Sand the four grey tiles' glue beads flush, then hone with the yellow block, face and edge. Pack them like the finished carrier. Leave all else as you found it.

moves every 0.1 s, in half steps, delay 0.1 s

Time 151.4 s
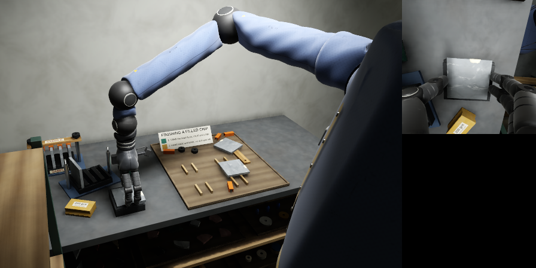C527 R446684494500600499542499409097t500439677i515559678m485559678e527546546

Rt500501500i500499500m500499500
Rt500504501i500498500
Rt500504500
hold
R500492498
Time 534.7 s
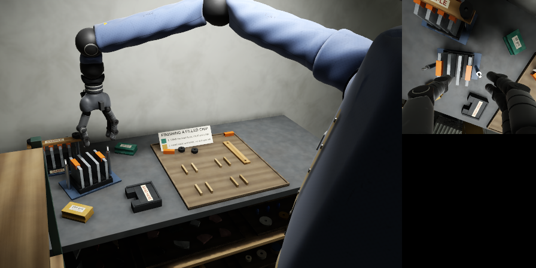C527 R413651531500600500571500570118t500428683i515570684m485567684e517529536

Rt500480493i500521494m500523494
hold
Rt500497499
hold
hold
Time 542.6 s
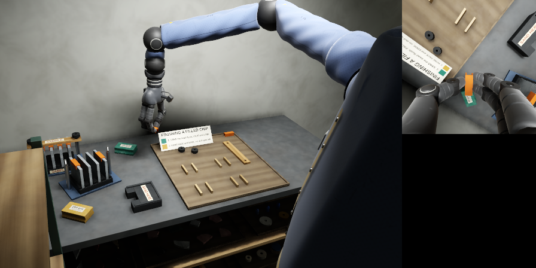C527 R454655562498600500445499416013t500482676i515517678m485518678e557536562

R397494411501520504500e398514455
R397494409500520502500e397516449
R395494411498520502500e396518443
R393494411499520504500e399504437
R400498414501520504500e402492430
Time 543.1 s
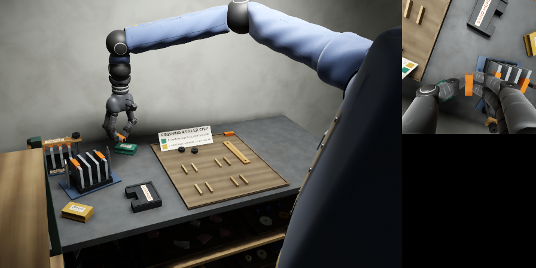C527 R422655536496600499428497430013t500482676i515517678m485518678e529537547

R411500423500518502500e410502431
R441516448498510502500
R474530476500504502500
R495526495
R500512498
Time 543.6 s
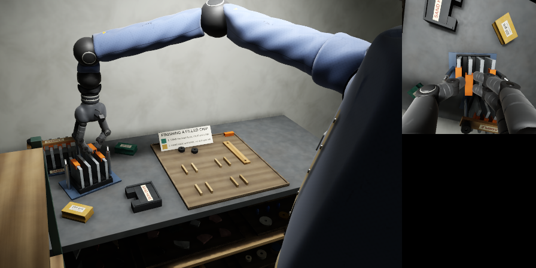C527 R408660524496600500423496437013t500482676i515517678m485518678e516540536

hold
hold
hold
hold
R502498498
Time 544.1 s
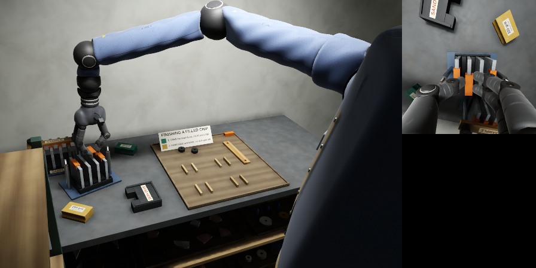C527 R408661524495600500423496437013t500482676i515517678m485518678e516541536

hold
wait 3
R503496495
hold
hold
hold
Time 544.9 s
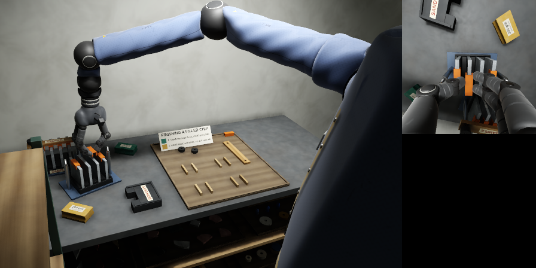C527 R408661524495600500423496437013t500482676i515517678m485518678e516541537

R499514496
R499530494498500498500i500496499m500495498
R501532494
R499520496
R501508496
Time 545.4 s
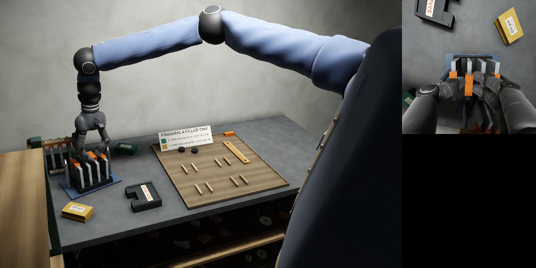C527 R408667524496600499423496437013t500482677i515517678m485518678e514545536

hold
hold
R502498498
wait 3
R500498498
hold
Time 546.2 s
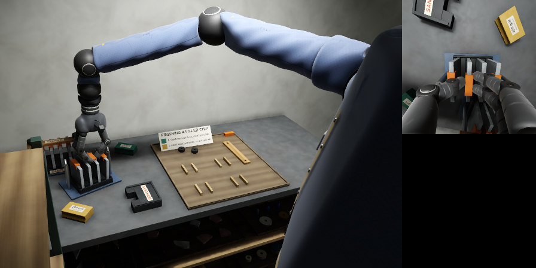C527 R408667524496600499423496437013t500482676i515517678m485518678e514545536

hold
hold
Rt500502499i500498499m500498499
Rt500499500i500499500m500499500
Rt500498500i500502500m500501500
Rt500497500i500503500m500503500
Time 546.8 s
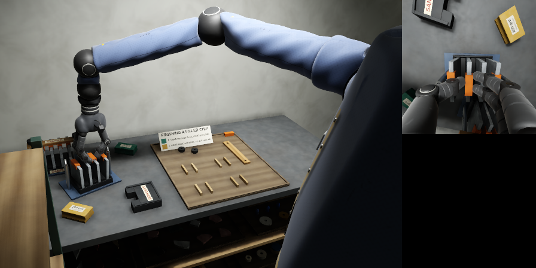C527 R407667524496600499423496437014t500481676i515518678m485518678e514545536

Rt500496500i500504500m500503500
hold
hold
Rt500496501
Rt500495501
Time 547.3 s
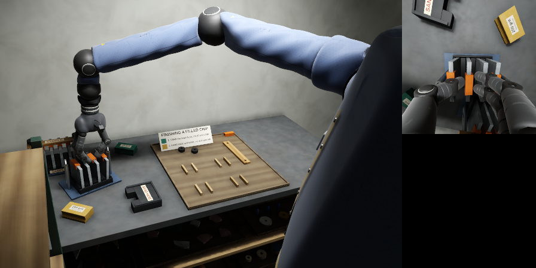C527 R407667524496600499423496437018t500480676i515521678m485521678e514545536

hold
R504490497t500495502m500499500
R504474497t500494502
R502462498
R502460498
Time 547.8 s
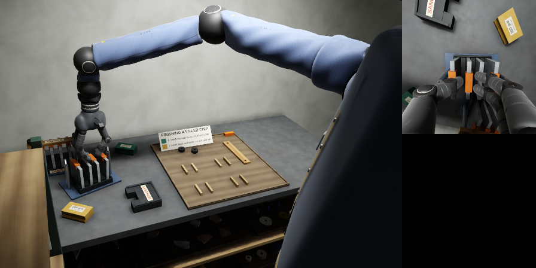C527 R408663524496600499423496437023t500475677i515522678m485520678e515543536

R501468496t500501500m500501500
R499478496t500502499
hold
R500494498
hold
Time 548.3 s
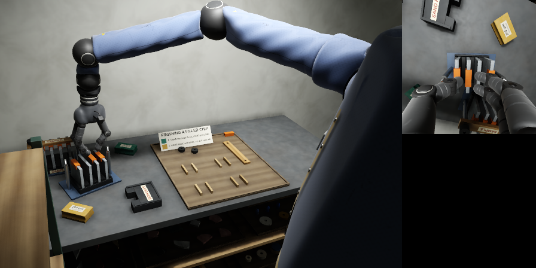C527 R408659524496600499423496437022t500476676i515522678m485521678e516541536

hold
hold
hold
hold
hold
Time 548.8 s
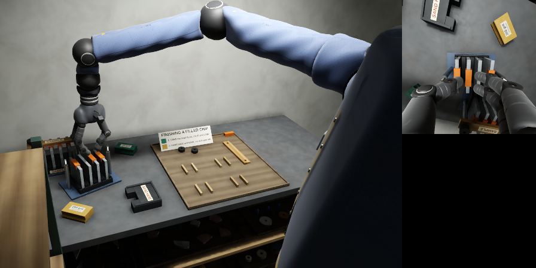C527 R408659524496600499423496437022t500476676i515522678m485521678e516541536

R501484496e495494495
R501468496e497482494
R502460498
R502464498
R501478496
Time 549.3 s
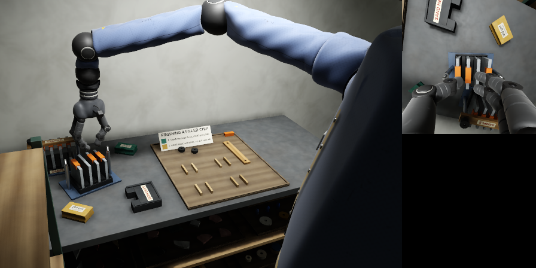C527 R408652524496600499423496437022t500476676i515522678m485521678e516536536

hold
hold
R502496498
hold
hold
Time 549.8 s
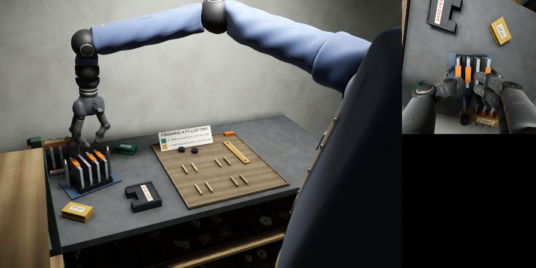C527 R408651524496600499423496437022t500476676i515522678m485521678e516535536

hold
R501494496
hold
hold
hold
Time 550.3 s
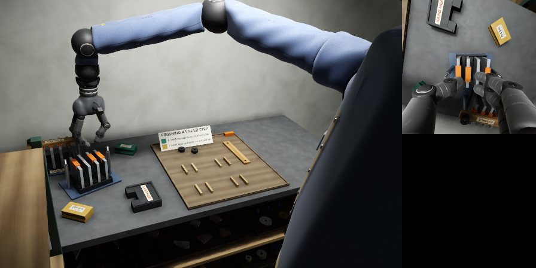C527 R408651524496600499423496437022t500476676i515522678m485521678e516535536

hold
Rt500497501i500504501m500504501
Rt500481506i500520505m500520505
Rt500456507i500541506m500541506
Rt500444501i500559500m500559500
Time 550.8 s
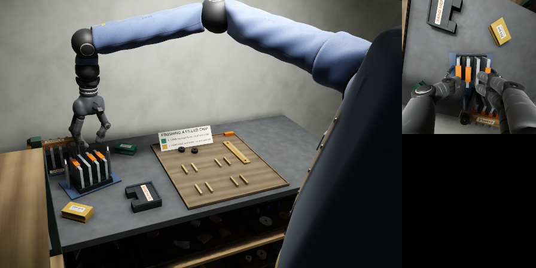C527 R408651524496600499423496437079t500448684i515549684m485549684e516535536

Rt500453495i500546496m500546496
Ri500531494m500532494
Rt500485495i500514496m500514496
hold
hold
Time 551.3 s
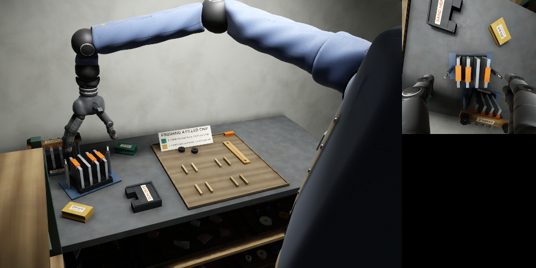C527 R408651524496600499423496437152t500408677i515590679m485590678e516535536

Rt500499500
Rt500501500
R520500511500506500500t500510501i500492500m500492500
R552504536500518500500t500513500i500488500m500488500
R582508560500528500500t500511500m500489500
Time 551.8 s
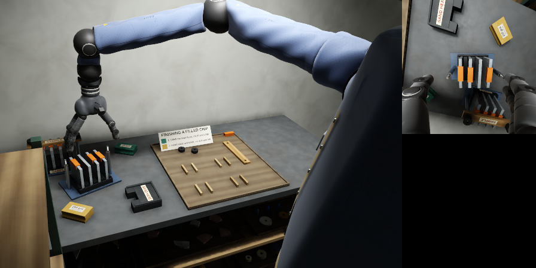C527 R415652529496600499417496444140t500418677i515581679m485581679e522536541

R599510574498534500500t500508499i500490499m500490499e581516562
R605512577498536498500t500506499i500490499m500490499e588504559
R603510575498536498500t500506500i500490500m500489500e585488550
R603510575500538498500t500506500i500489500m500488500e588494547
R603508577500538498500t500507500i500488500m500488500e590506545
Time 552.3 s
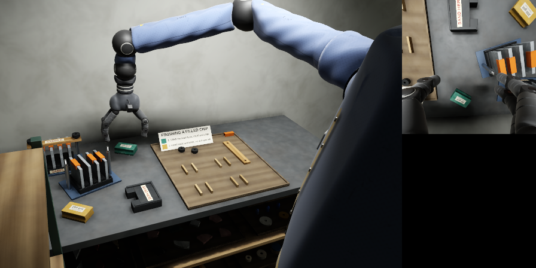C527 R443656551496600500403496476114t500428677i515565678m485564678e547535557

R605512577497536496500t500508500i500489500m500488500e592518542
R603512579498536498500t500508500i500488500m500488500e591522538
R603512579500538498500t500508500i500488500m500488500e588520533
R605510577500538498500t500509500i500488498m500488496e589520529
R605510575500536498500t500509500i500488492m500488490e589520525
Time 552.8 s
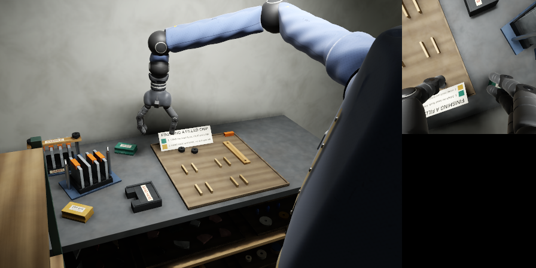C527 R471659573497600499401497511083t500440677i515547677m485546676e575539568

R605510577500536498500t500510500i500488486m500487483e584518519
R603510577500538498500t500509500i500488484m500489486e581518516
R603510577500538498500t500511494i500489489m500489491e583522513
R603510577500536498500t500512489i500490495m500490497e580520510
R605512577500536498500t500512485i500490499m500494500e578518506
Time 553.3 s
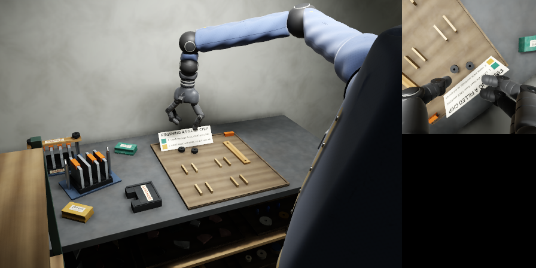C527 R496663593498600499409498541052t500456672i515530660m485529660e600543572

R603510577500536498500t500513487i500495500m500495500e571516503
R603508577500536498500t500510492i500496500m500497500e569518501
R603510575502538498500t500507497e561514499
R603510577502538498500t500505499
R603510577502536498500t500505500m500499500
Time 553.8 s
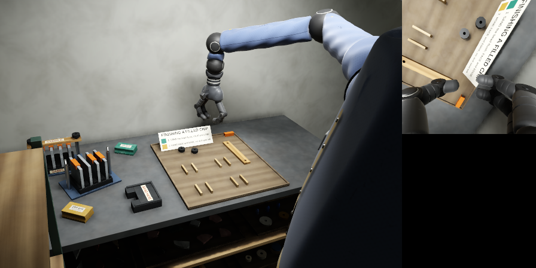C527 R527667617499600499432500573030t500471659i515524660m485524660e620547572

R605510577500538498500
R598520570500540500500t500505499i500498499m500498499e538516496
R583536562502540500500t500501500i500499500m500499500
R555548540502532498500t500503499i500497499m500497499
R521552515502516498500t500500501i500501500m500501500
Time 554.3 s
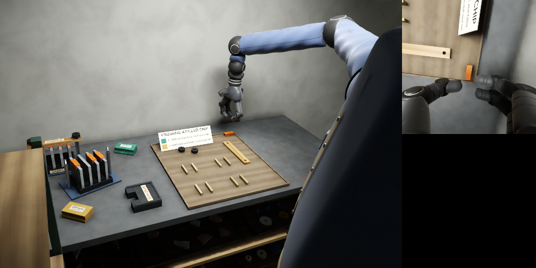C527 R548675633499600499458501591024t500475658i515522660m485522660e630551571

R496540499
R493522493
R499506494t500499500
R501500496
hold
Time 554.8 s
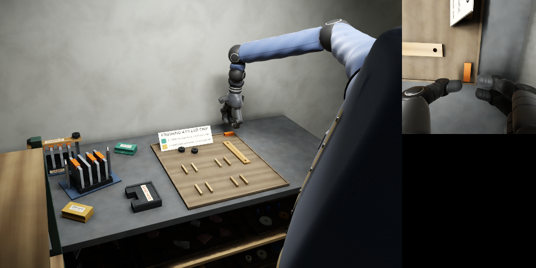C527 R548682633500600500459500591026t500475659i515523660m485524660e629554572

hold
hold
hold
hold
R497496496
hold
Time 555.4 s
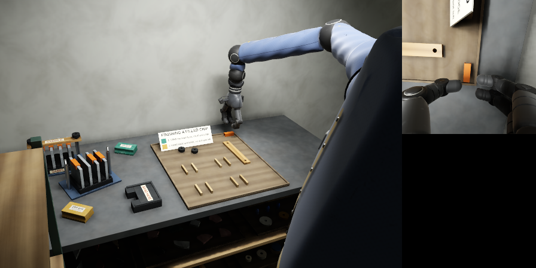C527 R547682633500600500459500591026t500475659i515524660m485524660e628554572

R500496498500502500500
hold
hold
R495512491
R490528485502502500500
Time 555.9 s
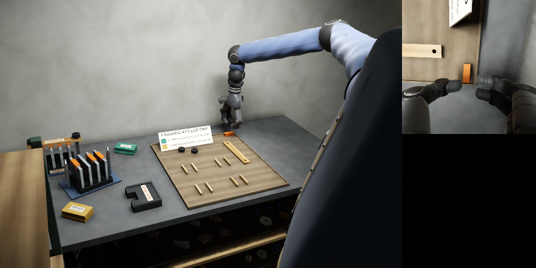C527 R547683633500600500460500592026t500475659i515524660m485524660e627554572

R492532485
R496526488500502500500
R497520492
R499516496
R502508498
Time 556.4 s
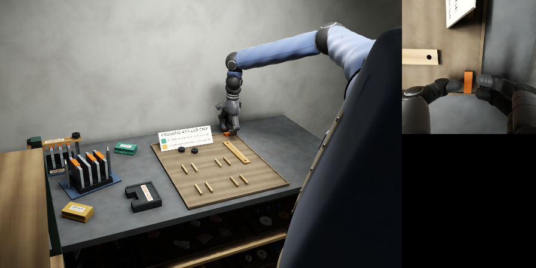C527 R545691631500600500461500592026t500475659i515524660m485524660e625557572

hold
hold
Rt500505500i500496501m500496501
Rt500506500
Ri500495500m500495500
Rt500503500i500494500m500495500
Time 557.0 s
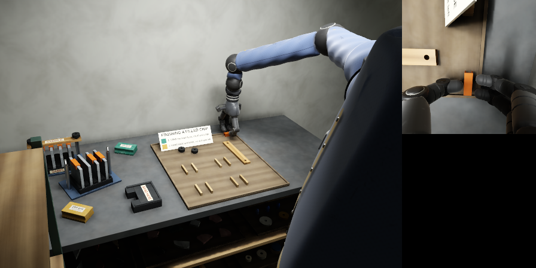C527 R545692631500600500461500592017t500480659i515520661m485520660e625558572

Rt500502500i500494500m500495500
Rt500503500i500495500m500495500
Rt500503500i500494500m500495500
Rt500499499i500499499m500499499
Rt500501498i500498498m500498498
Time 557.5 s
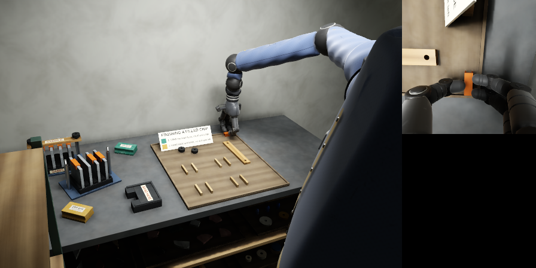C527 R545692631500600500461500592011t500482660i515514661m485515661e625557572

Rt500502498i500498498
Rt500503498i500498499m500498499
Rt500503499
hold
Rt500504498i500497499m500497499
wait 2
R501484496
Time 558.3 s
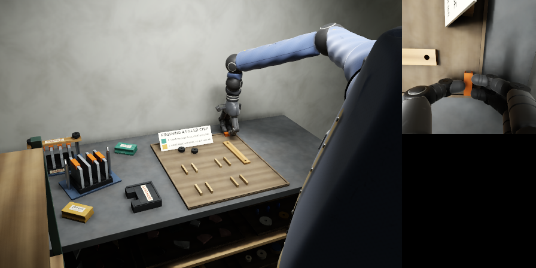C527 R545692631500600500461500592010t500481658i515514660m485514659e625557572

R501470496
R502464498
R502464498
R501462496500498500500
R501454496500494500500
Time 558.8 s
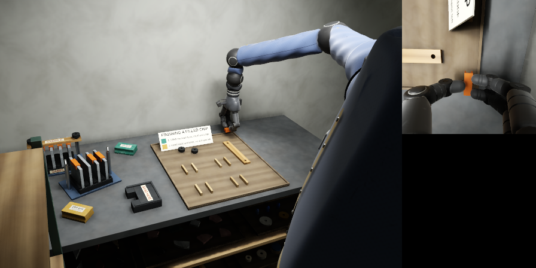C527 R545684631500600500461500592010t500482658i515514660m485514660e628555572

R499428496500484500500
R495404493500474500500
R474396478500464500500e490464500
R449406457500458498500
R419436436500458498500
